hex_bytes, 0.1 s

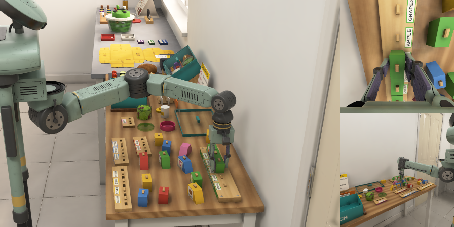R 206 876 1560, 0 100 0, -99 0 -12, 39. Base. Camera 926, 1 40 92, 100 -3 0

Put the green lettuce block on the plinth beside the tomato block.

8007FF7F8800800800A45800800800
